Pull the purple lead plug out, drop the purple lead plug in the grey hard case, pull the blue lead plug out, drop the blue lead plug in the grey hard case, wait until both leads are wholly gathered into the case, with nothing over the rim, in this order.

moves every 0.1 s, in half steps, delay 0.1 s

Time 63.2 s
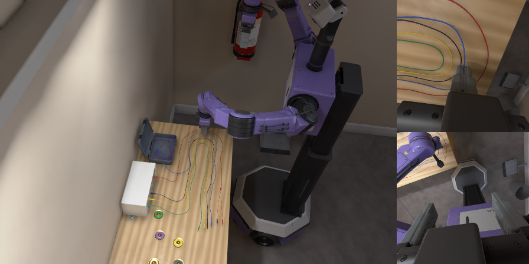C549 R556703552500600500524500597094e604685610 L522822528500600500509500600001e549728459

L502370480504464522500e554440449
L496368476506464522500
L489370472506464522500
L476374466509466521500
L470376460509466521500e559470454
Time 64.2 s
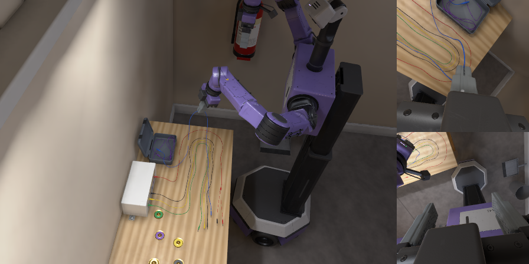C549 R556703552500600500524500597094e604685610 L513770515467594505464483592001e571711439

L445382466512470522500
L435384473513472520500
L428386482514474518500e505474518
L422388489515476519500e494474528
L417390493515476519500e491472533
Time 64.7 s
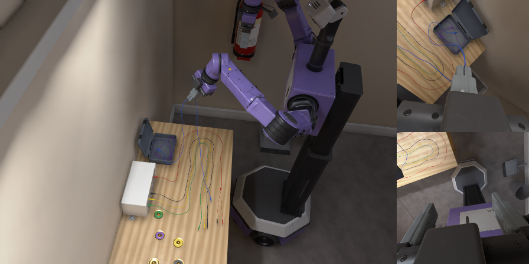C549 R556703552500600500524500597094e604685610 L501745508453588505450468580001e576706438

L416390495515478519500e487470540
L420390496515478519500e486470544
L428390497513482520500e488472544
L437390497511486520500e488474542
L447388498507492521500e491476541
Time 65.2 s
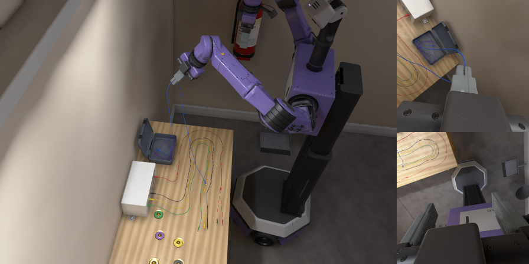C549 R556703552500600500524500597094e605685610 L484722507441581506442453567001e574700446

L454388500505496520500
L463392500502500521500
L471398500501500519500
L479406500501500517500
L487414501500500515500e498486531
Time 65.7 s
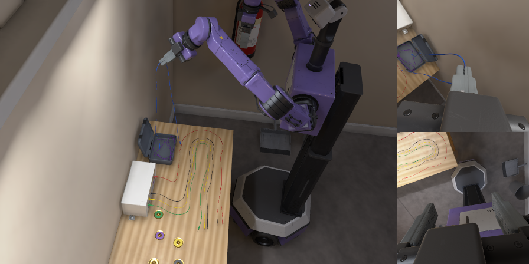C549 R556703552500600500524500597094e605685610 L475699507431572507447443563000e572695455

L492420500500500515500
L496430501501500513500
L498452499
L500474500
hold
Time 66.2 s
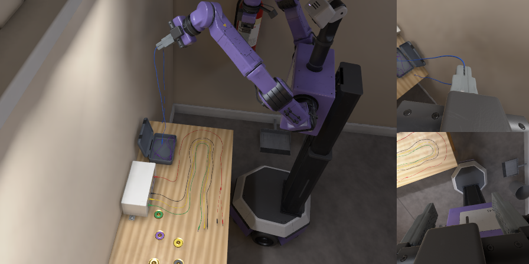C549 R556703552500600500524500597094e605685610 L473683507425565507453438563000e572692461

hold
L500500500
hold
hold
hold
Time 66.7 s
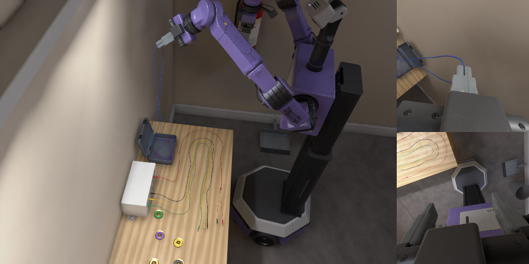C549 R556703552500600500524500597094e605685610 L473682507424565507453438562000e572692462

hold
hold
hold
hold
hold
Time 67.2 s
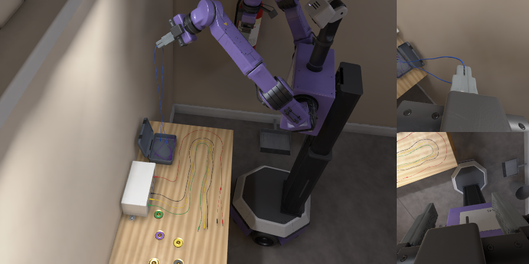C549 R556703552500600500524500597094e605685610 L473682507424565507453438562000e572692462

hold
hold
hold
hold
hold
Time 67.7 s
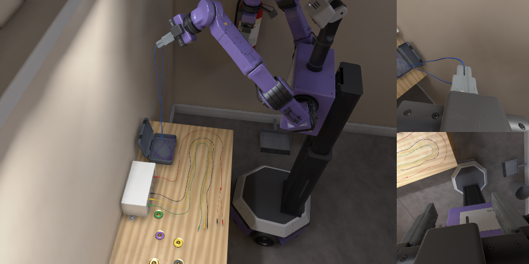C549 R556703552500600500524500597094e605685610 L473682507424565507453438562000e572692462

hold
hold
hold
hold
hold
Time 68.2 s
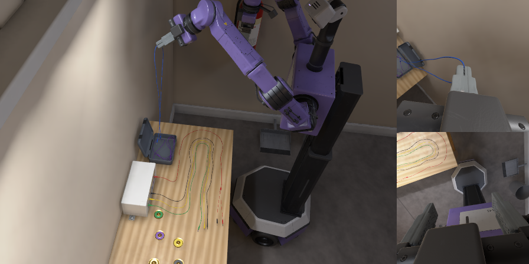C549 R556703552500600500524500597094e605685610 L473682507424565507453438562000e572692462

hold
hold
hold
hold
hold
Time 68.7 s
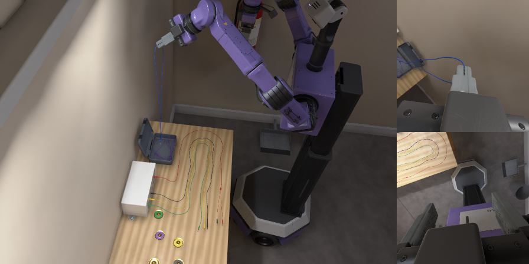C549 R556703552500600500524500597094e605685610 L473682507424565507453438562000e572692462

hold
hold
hold
hold
hold
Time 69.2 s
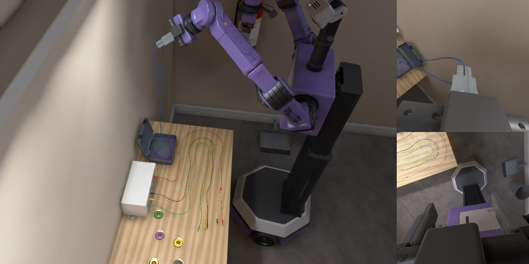C549 R556703552500600500524500597094e605685610 L473682507424565507453438562000e572692462

hold
hold
hold
hold
hold
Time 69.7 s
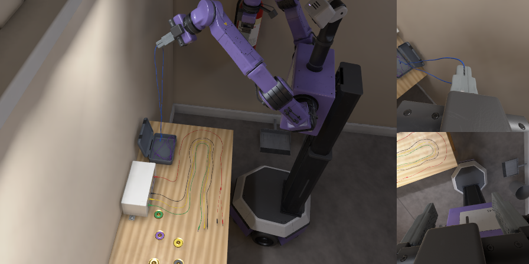C549 R556703552500600500524500597094e605685610 L473682507424565507453438562000e572692462

hold
hold
hold
hold
L528520481473524501500
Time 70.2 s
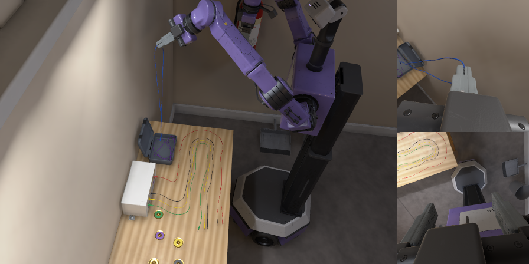C549 R556703552500600500524500597094e605685610 L473682507424565507453438562000e572692462

L552540463444548501500
L564560449421570501500e526542401
L554570449415578499500e512550414
L516586457415580493500e492554440
L475600470420576490500e473548470
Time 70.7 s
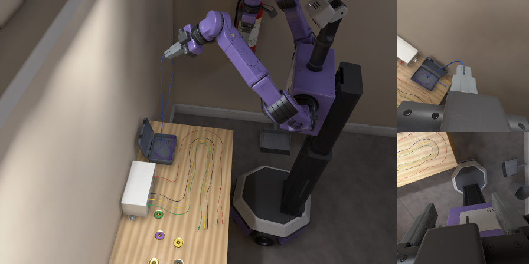C549 R556703552500600500524500597094e604685610 L481690500426566508479466592000e576697448

L431608493431566487500e450538507
L403608512446554487500e436530536
L392602538463538485500e427520567
L398596561477524487500e426516585
L424586595495506488500e436510596
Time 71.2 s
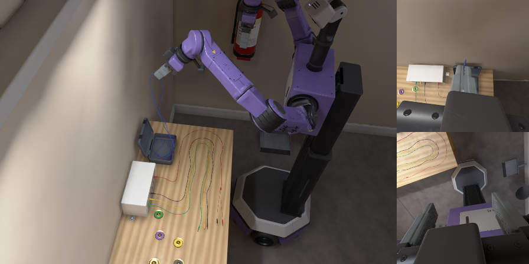C549 R556703552500600500524500597094e604685610 L469711499435575506524512596000e566705449

L453574624507490490500e447504599
L482556645521472491500e461496601
L501542652529458492500e473492605
L512536649542442491500e482492603
L516538637550430491500e489494599
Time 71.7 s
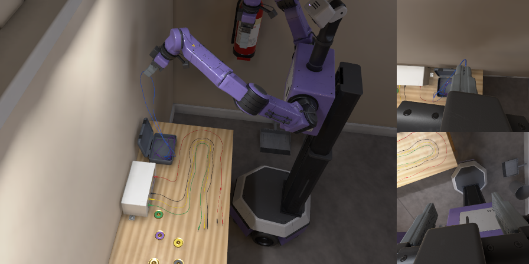C549 R556704552500600500524500597094e604685610 L459727523441581506517506598000e555706471

L525552603557418489500e497492563
L539564561560410486500e506488522
L568574523561408484500e522474473
L599582501557410483500e534464445
L624582489546424484500e546458432
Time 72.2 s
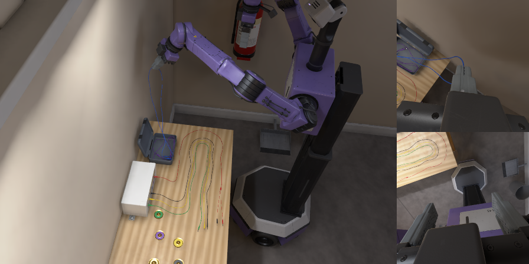C549 R556704553500600500524500597094e604685610 L465738543446584505460469586000e555703482

L638578482533442484500e550460431
L642568475518466486500e553466428
L638556460508484488500e556476420
L619542425503494490500e557492402
L595532392e560510382
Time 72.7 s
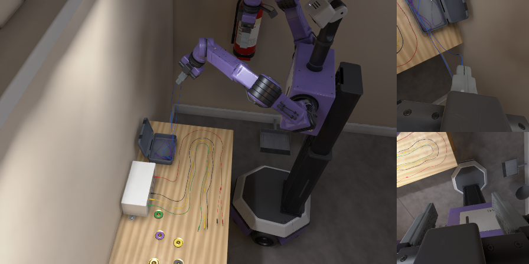C549 R556703552500600500524500597094e604685610 L492754539452588505428458555000e565695467

L569524364499500496500e562534366
L552524352499502496500e560560361
L540532349495506495500e547606355
L531544353491514495500e535652358
L519566360485528496500e532676378
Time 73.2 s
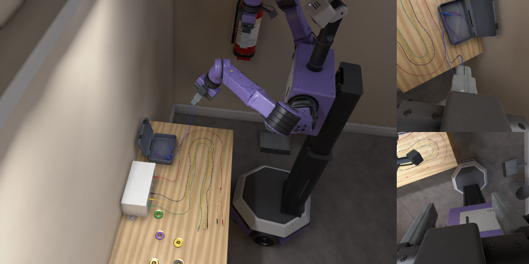C549 R556703552500600500524500597094e604685610 L508760512455589505427459555000e578704439

L506586369478542496500e539668407
L487596374470558496500e541646437
L471592380463570498500
L442566382460580501500
L415538387461586506500
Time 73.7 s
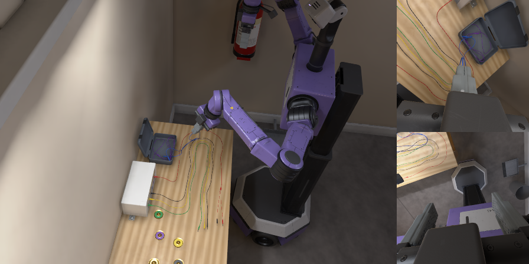C549 R556703552500600500524500597094e604685610 L508776485459591506447471580000e585737419

L387514408458594509500
L369504434453600512500
L364500466451604511500
L367502494451604511500
L376504519453604512500
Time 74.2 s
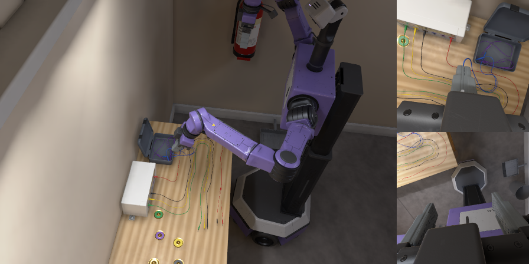C549 R556703552500600500524500597094e605685610 L486781468458591507511498599000e581734422

L385508539453604514500
L401514551453606514500
L418522554451608513500
L446538543452608516500
L472548527453606518500
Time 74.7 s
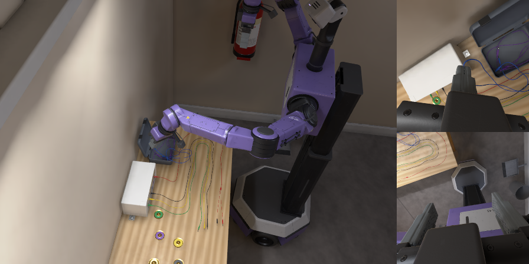C549 R556703552500600500524500597094e605685610 L463784476457590508574530560000e563725437

L490542512453604518500e496534491
L502526509453602518500
L517510530451602518500
L531506559448604517500
L553514579445604512500
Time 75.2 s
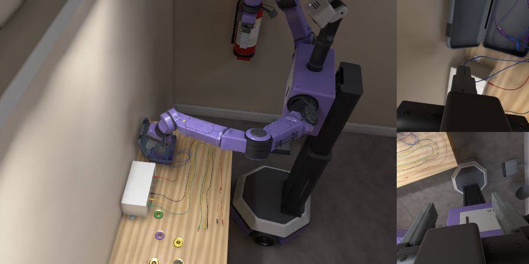C549 R556703552500600500524500597094e604685610 L461791480454588512586548482000e561730438

L569530586443602509500e500502500
L577552582444600507500e498506501
L574572577446602506500e490514507
L559592572449604502500e475518522
L543606570450606501500e463522537
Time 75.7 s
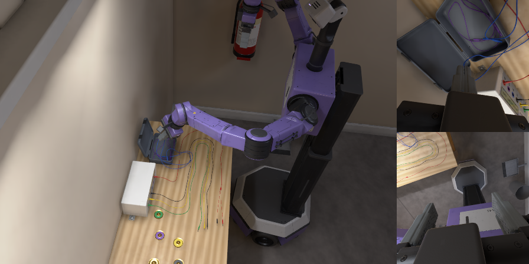C549 R556703552500600500524500597094e605685610 L474798497455589510541531414000e561730438

L522610569454600500500e452526553
L508608567460592501500e450532561
L500598560468576497500e450534567
L498584553472560494500e457534565
L499554535483536493500e470522550
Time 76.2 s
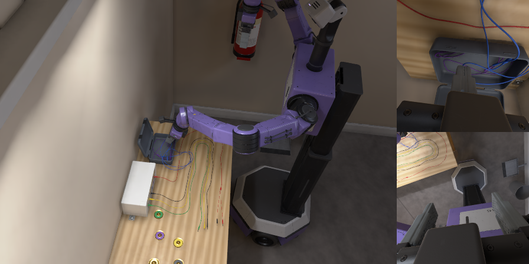C549 R556704552500600500524500597094e604685610 L479821511462592510474499403000e552736449

L498528520e484512529
Le495502509
hold
hold
L500498500
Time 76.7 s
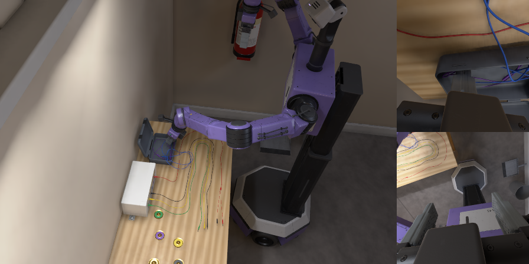C549 R556703552500600500524500597094e604685610 L479828516467594508459493409000e548739455

hold
hold
hold
hold
L492456483510466501500
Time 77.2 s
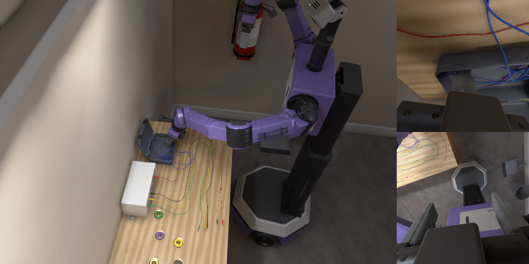C549 R556703552500600500524500597094e604685610 L479828516467594508459493409000e548739455

L484412467521432500500
L477374454530404498500e529448464
L479368450534394497500e530450467
L481372457536392498500e531452471
L485376465538392498500
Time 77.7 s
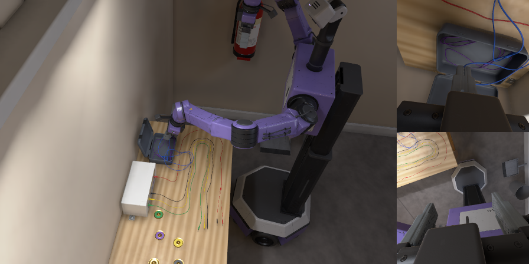C549 R556703552500600500524500597094e604685610 L476811510464593506503508400000e552731450

L488382476540392499500
L494388486542392499500
L498390493543394502500e524452496
L499392498545394502500e523454500
L498392501547396503500e522454502
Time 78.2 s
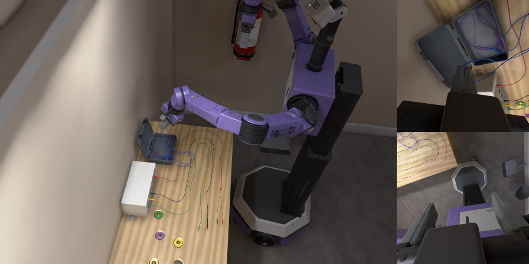C549 R556703552500600500524500597094e604685610 L474787505461592504570533437000e557721448

L496392505549396503500e522450510
L494390507551396504500e521448514
L493390510553396504500e522448519
L492388514552400506500e520448524
L491392516550404506500e519450530
